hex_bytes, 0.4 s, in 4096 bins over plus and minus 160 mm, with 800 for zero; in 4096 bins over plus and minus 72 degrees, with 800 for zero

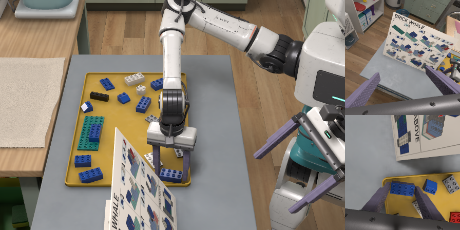R 5 1160 1183, 0 100 1, -98 0 22, 69. L 228 862 859, -64 76 -7, -45 -30 84, 128. Base. Camera 1185, 0 62 78, 100 -1 0

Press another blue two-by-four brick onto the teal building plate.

804800810800800800974800800800800800800000800800800
